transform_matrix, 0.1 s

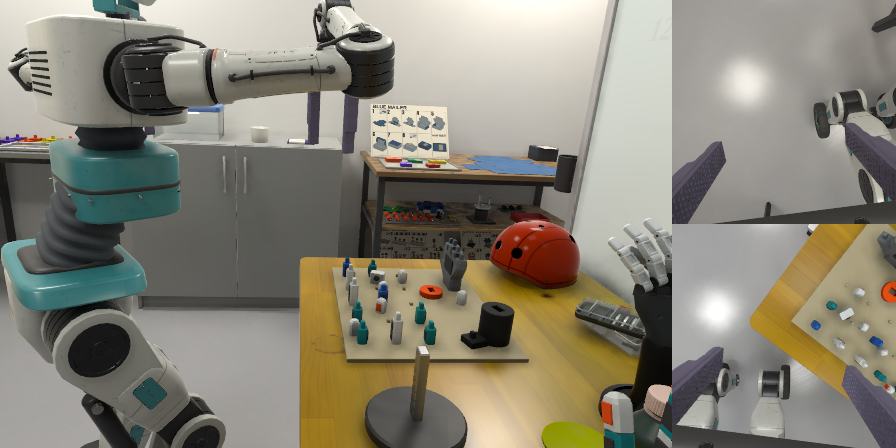R 437 -177 295, 0 0 -100, -11 -99 0, 128. L 220 381 275, 0 0 -100, 0 -100 0, 128. Base. Camera -226 -986 432, 62 73 -29, 77 -64 5
right matrix: 0.994 -0.111 0.000 0.437 -0.111 -0.994 0.003 -0.177 0.000 -0.003 -1.000 0.295; gripper: 0.128
left matrix: 1.000 0.000 0.001 0.220 0.000 -1.000 -0.002 0.381 0.001 0.002 -1.000 0.275; gripper: 0.128
base: 0.000 0.000 0.000

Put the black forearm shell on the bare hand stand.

right matrix: 0.994 -0.111 -0.001 0.437 -0.111 -0.994 0.005 -0.177 -0.002 -0.005 -1.000 0.295
left matrix: 1.000 0.000 0.000 0.221 0.000 -1.000 0.000 0.380 0.000 0.000 -1.000 0.275
base: 0.022 0.000 -0.093
